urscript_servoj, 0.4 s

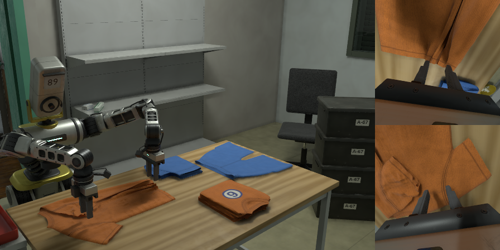R joints 110 3 -124 41 -52 86 -60, 588 -87 54, -1 0 -100, 100 0 -1, 41. L joints 119 44 -119 83 113 -87 -57, 494 271 55, -5 -1 -100, -100 0 5, 40. Torso joints 228. Base. Camera 1765 -606 778, -73 62 -30, 65 76 0
servoj([1.9198, 0.0467, -2.1648, 0.7127, -0.9061, 1.5005, -1.0393]) # right
rq_move(161) # right
servoj([2.0779, 0.7592, -2.0838, 1.4534, 1.9782, -1.5120, -0.9868]) # left
rq_move(163) # left
set_torso([0.228])
set_base([0.000, 0.000, 0.0000])

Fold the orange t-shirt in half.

servoj([1.9299, 0.0411, -2.1611, 0.7044, -0.9086, 1.5081, -1.0389]) # right
servoj([2.0980, 0.7747, -2.0768, 1.4844, 1.9511, -1.4907, -0.9675]) # left
